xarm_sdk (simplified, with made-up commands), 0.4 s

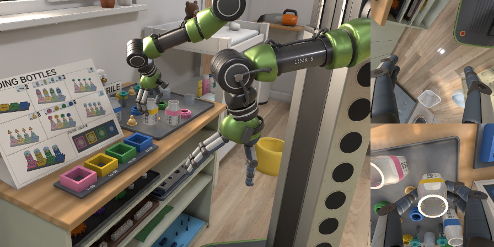R 363 -386 80, 0 0 -100, 71 71 0, 44, tips 0 -31 145, 12 31 146, -12 31 146. L 258 218 169, 30 0 -95, -95 0 -30, 126, tips 0 75 145, 12 -74 147, -12 -74 147. Base. Camera 471 867 592, -17 -89 -41, -98 17 5
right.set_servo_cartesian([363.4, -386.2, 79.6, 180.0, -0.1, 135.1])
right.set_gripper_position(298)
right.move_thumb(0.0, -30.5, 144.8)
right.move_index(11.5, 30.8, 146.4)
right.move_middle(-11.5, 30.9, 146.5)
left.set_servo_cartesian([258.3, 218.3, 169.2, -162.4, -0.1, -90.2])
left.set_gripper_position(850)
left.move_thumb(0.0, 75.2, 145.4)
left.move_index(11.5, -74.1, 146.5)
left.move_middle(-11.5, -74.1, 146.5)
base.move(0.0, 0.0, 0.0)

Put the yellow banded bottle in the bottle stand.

right.set_servo_cartesian([395.3, -329.4, 117.4, 180.1, -0.1, 153.7])
right.set_gripper_position(199)
right.move_thumb(0.0, -14.2, 141.1)
right.move_index(11.5, 17.1, 143.6)
right.move_middle(-11.5, 17.2, 143.7)
left.set_servo_cartesian([258.0, 218.7, 169.2, -162.3, -0.1, -90.2])
